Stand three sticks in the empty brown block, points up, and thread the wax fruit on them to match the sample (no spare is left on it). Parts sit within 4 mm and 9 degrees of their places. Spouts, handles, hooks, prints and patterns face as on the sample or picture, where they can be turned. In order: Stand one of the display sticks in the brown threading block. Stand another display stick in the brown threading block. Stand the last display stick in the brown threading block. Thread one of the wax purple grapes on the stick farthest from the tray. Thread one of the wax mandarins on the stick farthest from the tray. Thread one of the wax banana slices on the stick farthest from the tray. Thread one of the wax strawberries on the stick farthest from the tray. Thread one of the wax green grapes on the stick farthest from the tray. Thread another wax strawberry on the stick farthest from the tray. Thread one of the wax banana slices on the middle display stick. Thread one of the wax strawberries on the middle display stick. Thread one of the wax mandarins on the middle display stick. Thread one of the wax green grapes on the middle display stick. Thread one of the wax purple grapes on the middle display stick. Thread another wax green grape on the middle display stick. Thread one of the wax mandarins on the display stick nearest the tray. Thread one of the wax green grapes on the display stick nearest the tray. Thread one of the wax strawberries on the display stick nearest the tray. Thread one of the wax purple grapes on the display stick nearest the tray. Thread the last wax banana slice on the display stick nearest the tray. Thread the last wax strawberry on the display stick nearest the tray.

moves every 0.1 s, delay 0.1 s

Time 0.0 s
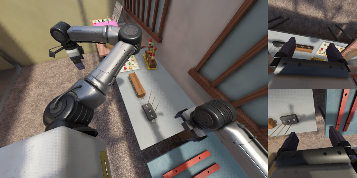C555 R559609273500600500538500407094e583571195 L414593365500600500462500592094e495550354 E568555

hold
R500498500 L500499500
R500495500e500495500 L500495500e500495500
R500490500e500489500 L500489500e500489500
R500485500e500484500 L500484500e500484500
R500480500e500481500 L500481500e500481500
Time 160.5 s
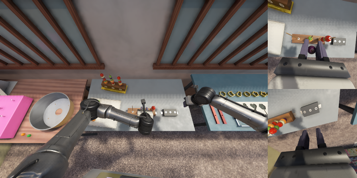C563 R598656300500600500600500493024e646582240 L521658291504578563600500494025e440628281 E506564

L501500523
L502501523
L502502517
L501503510
L500504505
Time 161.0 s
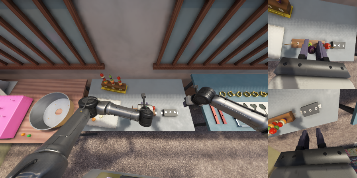C563 R598656300500600500600500493024e646582240 L522659301504578563600500494025e439625283 E506564

L500506502
L500513500
L500520499
L500529499
L500537500
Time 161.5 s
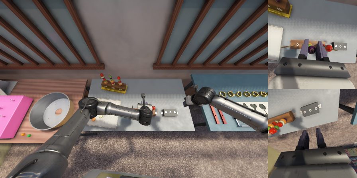C563 R598656300500600500600500493024e646582240 L522665302504578563600500494025e439626282 E506564

L500540500
L500538499
L500528499
L500517500500500500500
L500507501
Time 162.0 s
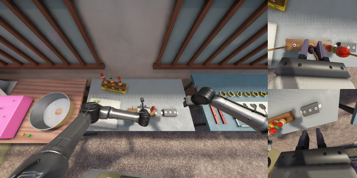C563 R598656300500600500600500493024e646582240 L522684302504578563600500494025e440632277 E506564

hold
hold
L500500499500500500511
hold
L500500500
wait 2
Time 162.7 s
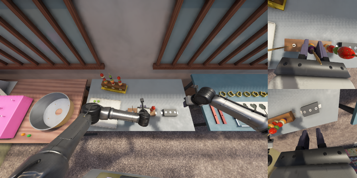C563 R598656300500600500600500493024e646582240 L522686302504578563600500494028e440633276 E506564

hold
L499500499
L499499491
L498498481
L495497469
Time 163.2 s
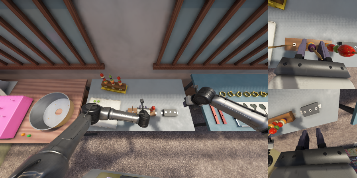C563 R598656300500600500600500493024e646582240 L521686299504578563600500494036e440633276 E506564

L490497463500498500500
L478501470500495500500
L465506481500493500500
L454509494500491501500
L448511501500489501500
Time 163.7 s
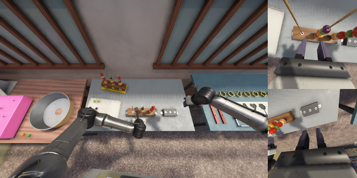C563 R598656300500600500600500493024e646582240 L510686285499578563600500502036e433638270 E506564

L448512508500489500500
L448512513500489500500
L449512517500488500500
L450512519500489500500
L451512521500489500500e468487497
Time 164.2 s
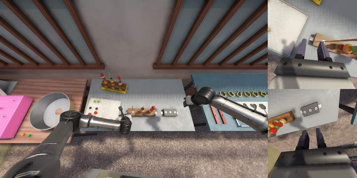C563 R598656300500600500600500493024e646582240 L482693290486578561597500523036e411635264 E506564

L451511522500489500500
L452511523500489500500
L452512522500489500500
L452512521500489501500
L452511522500488500500
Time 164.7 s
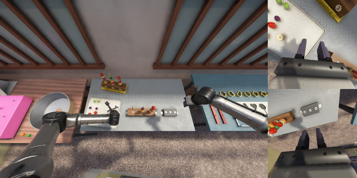C563 R598656300500600500600500493024e646582240 L454699301473578557590500543036e396628261 E506564

L452511522500489500500
L451511522500489500500
L452511521500489500500
L452511522500489500500e491491500
L452511522500489500500e493492501
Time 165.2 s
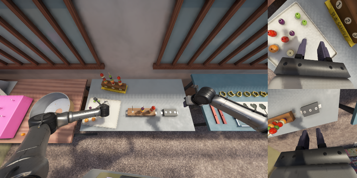C563 R598656300500600500600500493024e646582240 L428705312462578550579500561036e387623258 E506564

L452511522500489500500e495494501
L452512521500489500500
L454511521500489500500
L462511518500491500500
L471511513500493500500
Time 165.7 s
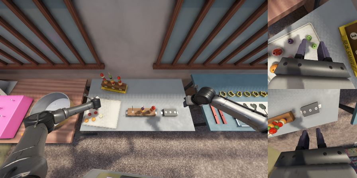C563 R598656300500600500600500493024e646582240 L401712323452578541565500576036e384620258 E506564

L482511507500496500500
L492509504
L498507501
L500504500
L500502500500499501500
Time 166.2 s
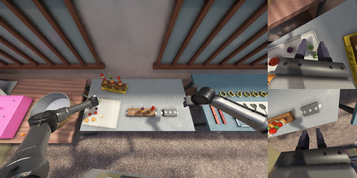C563 R598656300500600500600500493024e646582240 L394717326451578538561500579036e387622259 E506564

hold
L500500500500500500500
hold
L499501500
L500507500
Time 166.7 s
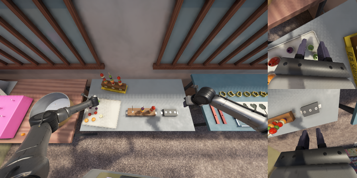C563 R598656300500600500600500493024e646582240 L394717326450578538561500580036e388623260 E506564

L500513501
L501519500
L501522500
L501518500
L500512500
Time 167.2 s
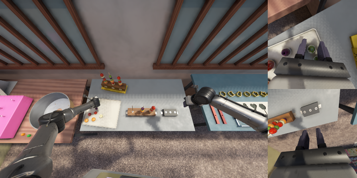C563 R598656300500600500600500493024e646582240 L394726326450578538561500579036e394627260 E506564

L499506500
hold
hold
L500499500500500500485
hold
hold
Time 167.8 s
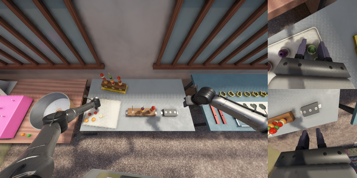C563 R598656300500600500600500493024e646582240 L394728326450578538561500579036e397629260 E506564

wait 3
L500500500500500500495
hold
hold
L500492500
L500481500
L503469499500501500500
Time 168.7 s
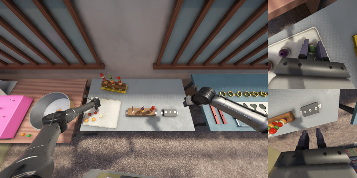C563 R598656300500600500600500493024e646582240 L395727326450578538561500579025e395629260 E506564

L509462496500502500500
L521464489500505500500
L532469483500508500500e482484497
L538473479500510500500
L540474479500510500500
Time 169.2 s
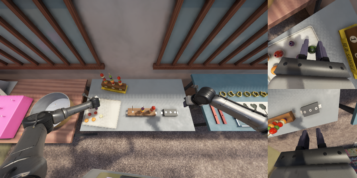C563 R598656300500600500600500493024e646582240 L403709322453578542566500575025e383619258 E506564

L541475479500510500500
L541475479500510500500
L541475479500510500500
L541475479500510500500
L541476478500510500500
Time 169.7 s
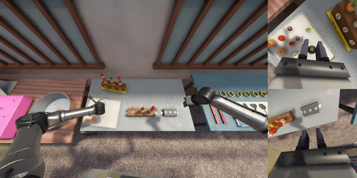C563 R598656300500600500600500493024e646582240 L425694311462578550579500561025e380617257 E506564

L541475478500510500500
L541475479500510500500e510503509
L541475479500510500500
L542476481500510500500
L543478481500510500500
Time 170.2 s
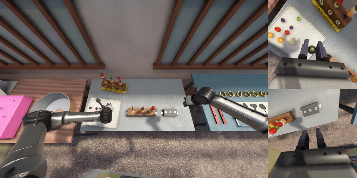C563 R598656300500600500600500493024e646582240 L448681300472577557589500545025e385619261 E506564

L545478483500510500500
L546479486500510500500
L547481489500510500500
L549483491500511500500
L550484493500511500500
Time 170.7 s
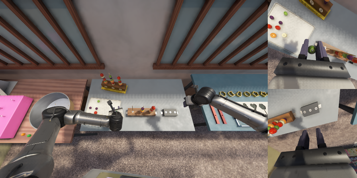C563 R598656300500600500600500493024e646582240 L472669292483577561596500527025e399625268 E506564

L551485496500510500500
L551487498499510500500e545503518
L551488499500510500500e545500516
L551488499500510499500e545499513
L549489498500509499500
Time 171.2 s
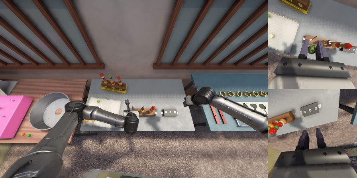C563 R598656300500600500600500493024e646582240 L500661291495578563600501508025e423628278 E506564

L541491499500508500500
L531493499500506500500
L519498500500504500500
L509503500
L503504500
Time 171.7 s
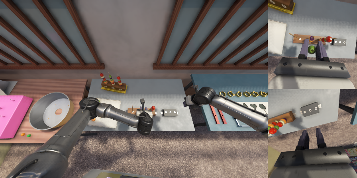C563 R598656300500600500600500493024e646582240 L520657291503578563600500495025e440627282 E506564

L501503499
hold
hold
hold
L500500509
L501501517
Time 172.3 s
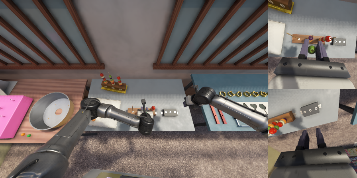C563 R598656300500600500600500493024e646582240 L521658291503578563600500495025e441627282 E506564

L501500523
L502500524
L501502518
L501504509500501499500
L500506502
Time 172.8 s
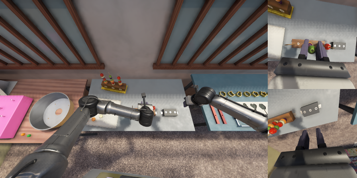C563 R598656300500600500600500493024e646582240 L521659301503578563600500495025e439624284 E506564

L500509500500500500500
L500516500
L501524500
L500532499
L500536500
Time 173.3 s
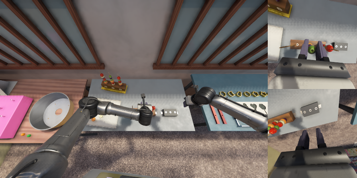C563 R598656300500600500600500493024e646582240 L522666302503578563600500494025e439626283 E506564

L500530500
L500519500
L500508500
L499502500
hold
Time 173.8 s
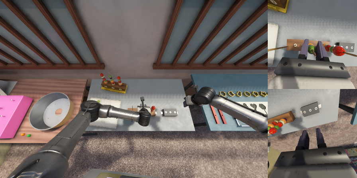C563 R598656300500600500600500493024e646582240 L522679302504578563600500494025e439630279 E506564

hold
L500500500500500500511
hold
hold
hold
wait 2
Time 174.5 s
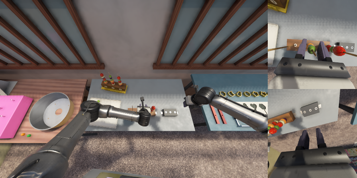C563 R598656300500600500600500493024e646582240 L521679302504578563600500494036e439630279 E506564

L500499499
L499499491
L498498481
L495498469
L491498464500500500511
L480502470500499500500
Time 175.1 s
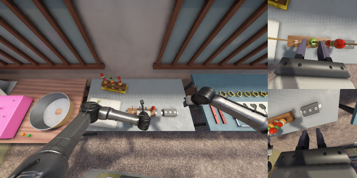C563 R598656300500600500600500493024e646582240 L521678294504578563600500494036e439632277 E506564

L468507482
L457512493500498500500
L451515498
L449516499500498500500
L449516500
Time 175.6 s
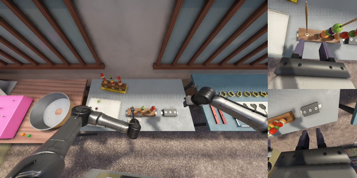C563 R598656300500600500600500493024e646582240 L503683284503578563600500496047e422634272 E506564

L449516501500498500500
L449516501500498500500
L449516500500498501500
L449516499
L449515500500498500500e463482487
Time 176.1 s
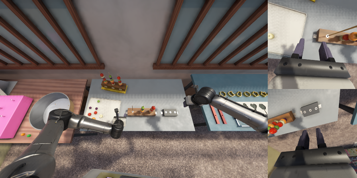C563 R598656300500600500600500493024e646582240 L475691284500578563600500500047e398628264 E506564

L449515500
L449515501500498500500
L449516500500498500500
L450516500500498500500
L450516500500498500500
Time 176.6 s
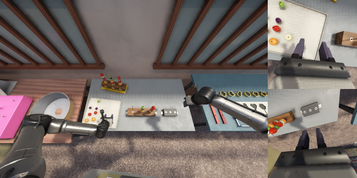C563 R598656300500600500600500493024e646582240 L447700283498578563600500503047e380618255 E506564

L449516500500498500500
L449515500e482483488
L449515500500498500500
L452515501
L459516499
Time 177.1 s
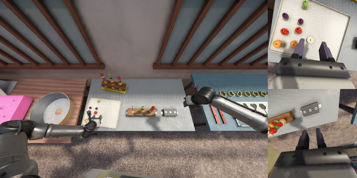C563 R598656300500600500600500493024e646582240 L419708282496577563600500506047e369610246 E506564

L469514500500499500500
L482512500
L491510500500499501500
L497507500
L500504500
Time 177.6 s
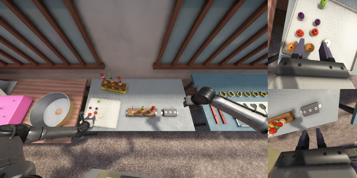C563 R598656300500600500600500493024e646582240 L404716282495578563600500508047e367609242 E506564

hold
hold
hold
L500507500
L500514500
L501520500
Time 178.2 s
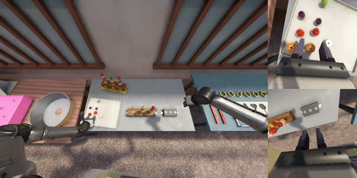C563 R598656300500600500600500493024e646582240 L404718282495578563600500508047e368611243 E506564

L500522500
L500518500
L500512500
hold
hold
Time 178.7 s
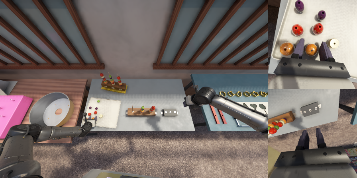C563 R598656300500600500600500493024e646582240 L404727282495577563600500508047e373618243 E506564

hold
L500500500500500500486
hold
hold
hold
hold
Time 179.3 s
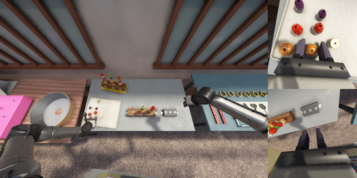C563 R598656300500600500600500493024e646582240 L404728282495578563600500508038e373618243 E506564

hold
hold
L499500500500500500495
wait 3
L500491500
L501481500e491485503
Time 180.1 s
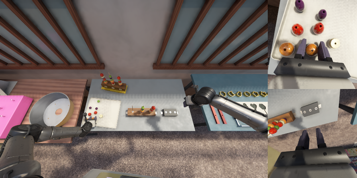C563 R598656300500600500600500493024e646582240 L404727282495578563600500508037e373618243 E506564

L504470501
L511462502
L524462501500501500500
L536467502500502500500
L544471503500502499500
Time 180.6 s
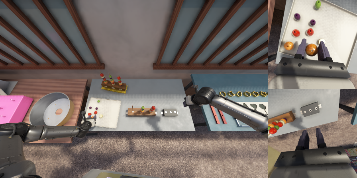C563 R598656300500600500600500493024e646582240 L411710282495578563600501507037e367608244 E506564

L546473504500502499500
L545474503500502500500e511505516
L545473503500502500500e513506518
L545473503500502500500e515508518
L544474503500502500500e518509518
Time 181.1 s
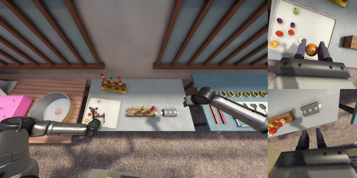C563 R598656300500600500600500493024e646582240 L436695284498578563600500504037e371609251 E506564

L545474503500502500500
L545473503500502500500
L545473503500502500500
L544474503500502500500
L544474503501502500500
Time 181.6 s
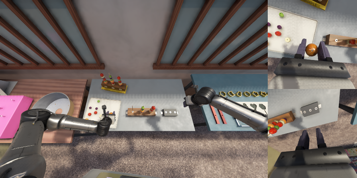C563 R598656300500600500600500493024e646582240 L460680286500578562600500500037e382615261 E506564

L545473503
L545473503500502500500e538508525
L545473502e540506525
L544473503500502500500
L542475502
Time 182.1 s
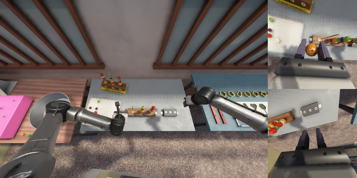C563 R598656300500600500600500493024e646582240 L484665289502578563600500497037e402620274 E506564

L535479502500502499500
L527484502
L517493501
L509500501
L503503500
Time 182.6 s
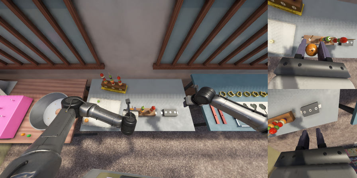C563 R598656300500600500600500493024e646582240 L499657290504578563600500494037e418622282 E506564

L501503500
hold
hold
hold
L500500509
L500500518
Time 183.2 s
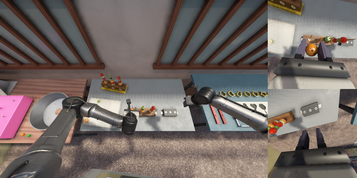C563 R598656300500600500600500493024e646582240 L500658290504578563600500494037e419622282 E506564

L500500524
L501501524
L501502518
L500504510
L499506503
